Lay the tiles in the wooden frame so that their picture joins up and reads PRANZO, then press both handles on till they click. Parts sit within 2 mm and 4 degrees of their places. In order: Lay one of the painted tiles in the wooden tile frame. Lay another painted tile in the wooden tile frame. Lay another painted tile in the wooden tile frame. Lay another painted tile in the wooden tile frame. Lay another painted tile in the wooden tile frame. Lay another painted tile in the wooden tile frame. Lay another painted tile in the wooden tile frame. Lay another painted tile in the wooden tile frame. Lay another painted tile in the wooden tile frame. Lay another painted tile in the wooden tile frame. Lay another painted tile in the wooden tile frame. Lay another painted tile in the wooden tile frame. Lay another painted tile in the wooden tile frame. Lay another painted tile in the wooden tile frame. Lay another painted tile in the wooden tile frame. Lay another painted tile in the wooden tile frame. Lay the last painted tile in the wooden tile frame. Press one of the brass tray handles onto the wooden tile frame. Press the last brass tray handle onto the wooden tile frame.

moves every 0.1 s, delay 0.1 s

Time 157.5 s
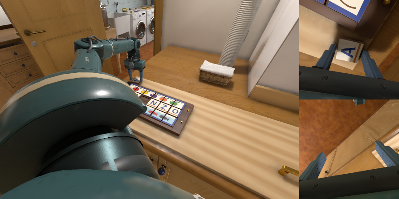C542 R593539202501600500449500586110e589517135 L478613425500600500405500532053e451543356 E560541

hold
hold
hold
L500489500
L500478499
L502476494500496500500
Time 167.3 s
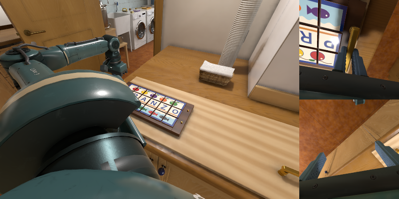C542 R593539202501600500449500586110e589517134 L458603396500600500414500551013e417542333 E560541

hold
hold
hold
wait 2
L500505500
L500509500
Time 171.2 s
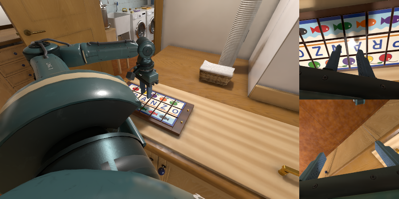C542 R593539202501600500449500586110e589517135 L498598369500600501439499579034e426541342 E560541

L551500464500514500500
L550500465500514500500
L550500465499514500500
L550500465499514500500
Re500500499 L551500465500515499500e557495515
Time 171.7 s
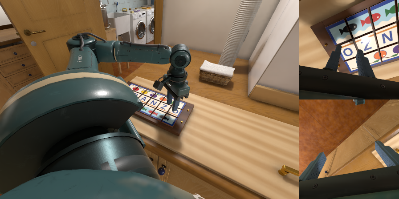C542 R593539202501600500449500586110e589517135 L523598351499600501460499592034e448540355 E560541

L551500465500514499500
L551499466500514499500
L551500464499515500500
L551500464499515500500
L551500464500514500500e561498489
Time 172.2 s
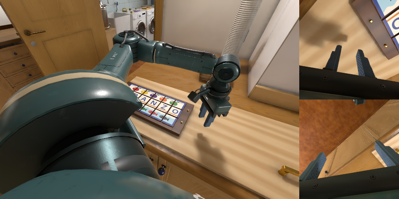C542 R593539202501600500449501586110e589517135 L551598332499600500487500599034e481539360 E560541

L551499464500514499500e558495484
L551499464500514499500
L550500465500514500500
L551500465499515500500
L551500465499515499500
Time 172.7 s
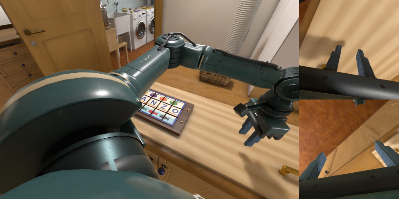C542 R593538202501600500449500586110e589517135 L582598311499600500516500599034e514538350 E560541

L551500464500514499500
L550500465500514499500e543499456
L545501469500513499500
L538503474500511499500
L527506482500507499500
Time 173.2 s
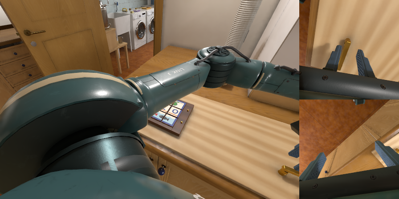C542 R593539202501600500449501586110e589517135 L606598294499600500539500592034e539540328 E560541

L519507489500505499500
L510504496
L503501499
hold
hold
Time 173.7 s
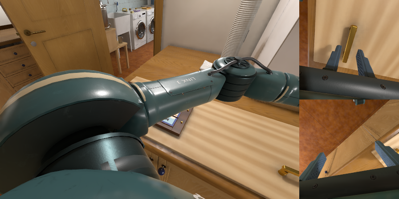C542 R593539202501600500449500586110e589517135 L614600288499600500547500589034e545542317 E560541

hold
hold
L499510500500501500500
L499519500500502500500
L499520500
L500515499
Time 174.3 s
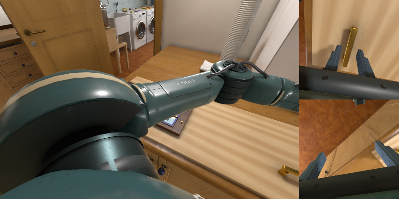C542 R593539202501600500449500586110e589517135 L614606288500600500548500588034e545544317 E560541

L500508499
L500503500
hold
L500500500500500500473
hold
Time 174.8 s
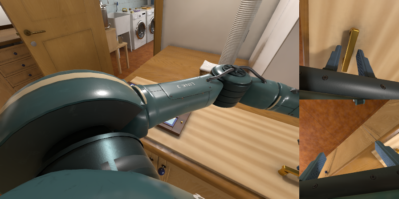C542 R593539202501600500449500586110e589517135 L614609288500600500548500588034e545546317 E560541

hold
hold
hold
hold
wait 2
L500488500
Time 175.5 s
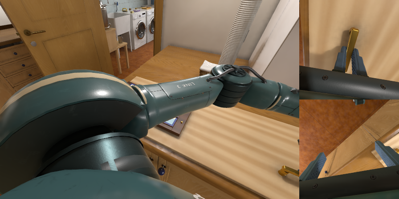C542 R593539202501600500449500586110e589517135 L614609288500600500548500588013e545546317 E560541

L499477501e498485504
L494476506500497500500
L486482511500492500500
L477490518499486500500
L468496526500481501500
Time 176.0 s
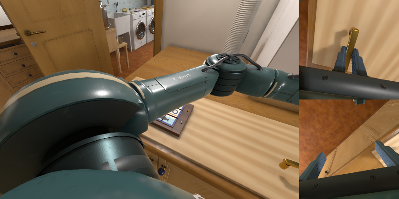C542 R593540202501600500449500586110e589518135 L610600291500600500541500591013e543541322 E560541

L459500533500476501500e467497543
L453500538500473500500e458497545
L450500540500471500500e453498543
L450500539500471501500e451498537
L449500540500470501500e447497533
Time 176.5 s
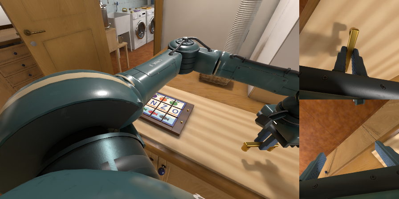C542 R593539202501600500449500586110e589517134 L586599310500600500494500600013e523540344 E560541

L450500540500471501500e445498528
L449500540500471501500e443500523
L449500540500470501500e441500518
L451500540500471500500e439501513
L452500539500472500500e441499507
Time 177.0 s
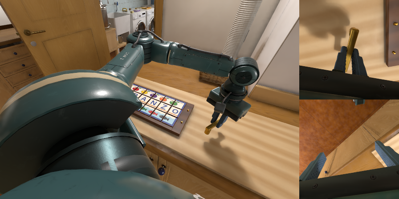C542 R593539202501600500449500586110e589517135 L559599331500600500442500582013e492539358 E560541

L456500535500474501500e446500503
L464500528500479501500
L473502521500484501500
L483504514501490500500
L491503508501495500500
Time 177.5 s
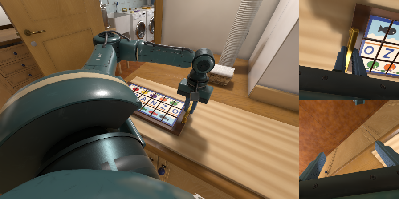C542 R593539202501600500449500586110e589517135 L539600347500600500415500553013e466540360 E560541

hold
hold
hold
L501502500
L501504500
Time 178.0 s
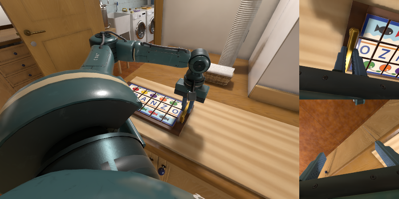C542 R593539202501600500449500586110e589517135 L538600348500600501414499551013e463540359 E560541

L501505500
L501506500
L500506500
L500507501
L500505501
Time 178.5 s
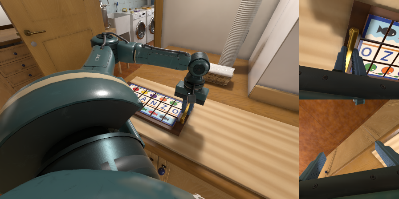C542 R593539202501600500449500586110e589517135 L538603348500600500414500551013e464541360 E560541

hold
hold
L500506501
L500509501
L500513501
L500515501
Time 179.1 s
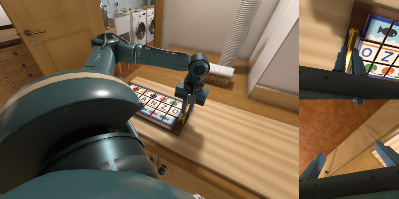C542 R593539202501600500449500586110e589517135 L538604348500600501414500551013e464541360 E560541

L500516502
L500514502
L500509502
L500504501
L500500501
L500498501
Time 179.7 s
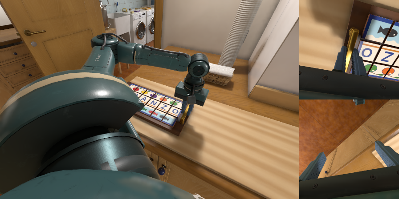C542 R593539202501600500449500586110e589517135 L538604348500600501414500551013e464541360 E560541

L500497501
hold
hold
L500499501
L500502501500500500515
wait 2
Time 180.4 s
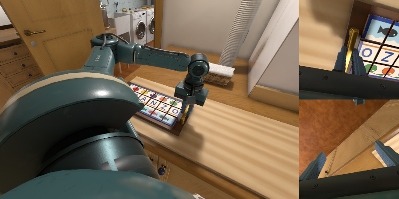C542 R593539202501600500449500586110e589517135 L538604348500600501414500551016e464541360 E560541

hold
hold
hold
hold
L500490499
L499477498500500500517
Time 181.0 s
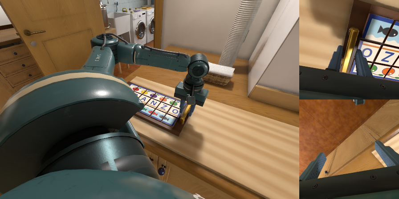C542 R593539202501600500449500586110e589517135 L538604348500600501414500551028e464541359 E560541

L497466496
L495461493500500501527
L493457489e497486499
L491456485500500500519
L490461485
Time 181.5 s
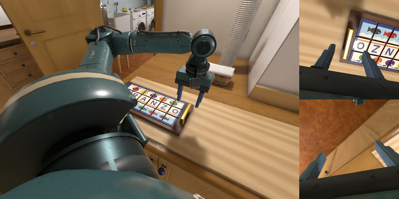C542 R593539202501600500449500586110e589517135 L536586345500600501414499551060e463537359 E560541

L491471487
L495484492
hold
hold
hold
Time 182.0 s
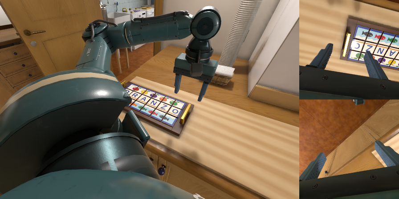C542 R593539202501600500449500586110e589517135 L533573339500600501414499551070e462533359 E560541

hold
hold
hold
hold
hold
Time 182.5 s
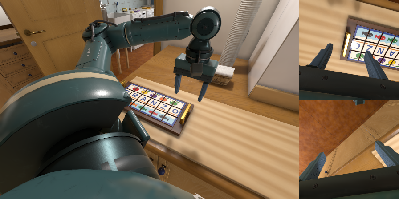C542 R593539202501600500449500586110e589517135 L533573339500600501414499551070e462533359 E560541

hold
hold
hold
hold
hold
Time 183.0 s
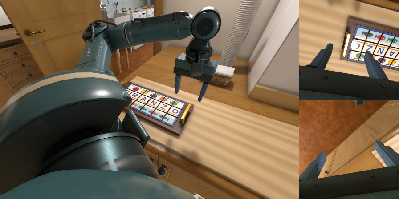C542 R593539202501600500449500586110e589517135 L533573339500600501414499551070e462533359 E560541

done
